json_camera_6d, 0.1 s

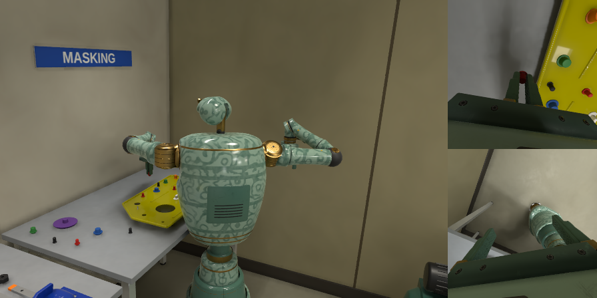R 355 82 1880, -3 97 25, 37 24 -90, 110. L -452 142 2070, -3 97 26, 91 13 -39, 12. Base. Camera 794, 3 -97 -26
{"right": {"position": [0.355, 0.082, 1.880], "rotation": [0.930, -0.067, 0.363, 0.368, 0.239, -0.899], "gripper": 0.110}, "left": {"position": [-0.452, 0.142, 2.070], "rotation": [0.409, -0.223, 0.885, 0.912, 0.132, -0.388], "gripper": 0.012}, "base": [0.000, 0.000, 0.000]}

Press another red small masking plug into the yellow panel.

{"right": {"position": [0.355, 0.082, 1.880], "rotation": [0.929, -0.066, 0.364, 0.369, 0.240, -0.898], "gripper": 0.110}, "left": {"position": [-0.401, 0.136, 2.064], "rotation": [0.409, -0.221, 0.886, 0.912, 0.126, -0.390], "gripper": 0.000}, "base": [0.000, 0.000, 0.000]}
